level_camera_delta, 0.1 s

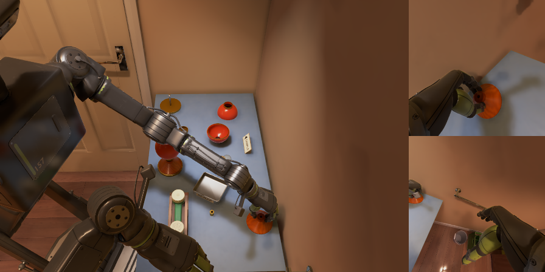R -44 666 239, 0 100 0, 96 0 -29, 96, tips 15 -12 123, 21 106 124, 4 106 125, -13 107 122, -28 104 102. L 207 1016 522, 0 100 1, -98 0 17, 26, tips 15 -24 125, 23 -64 126, 6 -65 126, -10 -40 66, -21 -39 60. Base. Camera 1054, 1 75 66, 100 -1 0

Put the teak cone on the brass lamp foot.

R500500500 L500501500500500500484t499498500i500503500m500501499r500500500l500500500 B500500500
